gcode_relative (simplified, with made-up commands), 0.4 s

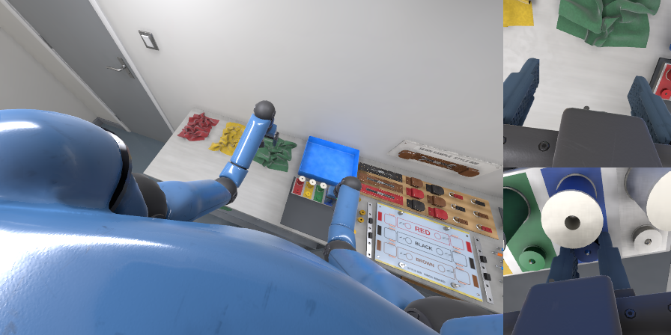R 499 -269 856, 0 -1 -100, 0 -100 1, 24. L 587 148 1086, 20 0 -98, 0 -100 0, 94. Base. Camera 91 23 1752, 44 17 -88, 36 -93 0

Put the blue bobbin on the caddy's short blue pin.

T1 G91 G1 X0.4 Y-0.1 Z-0.3 A0.0 B0.0 C0.0 S35.3
